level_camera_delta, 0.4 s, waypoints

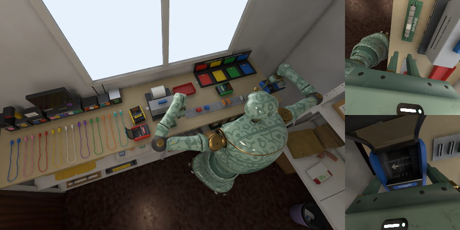R 874 1117 864, 0 100 0, -95 0 -33, 107. L 73 1046 528, 0 100 -1, -30 1 95, 23. Base. Camera 2043, 3 89 45, 100 -3 0

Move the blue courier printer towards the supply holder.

R500505499500501500490 L500500500 B500500500
